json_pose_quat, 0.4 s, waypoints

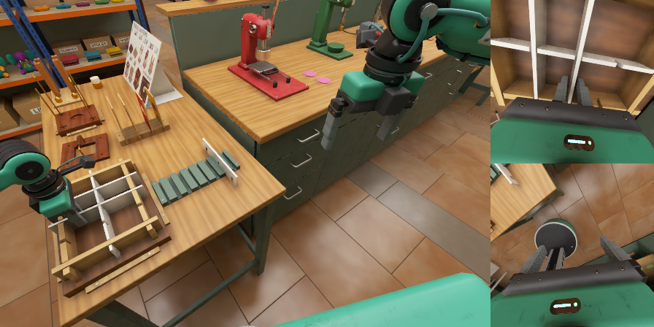R 405 -295 306, 0 0 -100, 0 -100 0, 110. L 522 338 58, 0 -1 -100, -93 -37 0, 19. Base. Camera 133 -18 570, 68 -15 -72, -22 -98 0
{"right": {"position": [0.405, -0.295, 0.306], "rotation": [0.000, -1.000, 0.000, 0.001], "gripper": 0.110}, "left": {"position": [0.522, 0.338, 0.058], "rotation": [0.003, 0.829, -0.559, 0.001], "gripper": 0.019}, "base": [0.000, 0.000, 0.000]}

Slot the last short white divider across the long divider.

{"right": {"position": [0.405, -0.295, 0.307]}, "left": {"position": [0.523, 0.338, 0.065], "rotation": [0.002, 0.829, -0.559, 0.001]}}
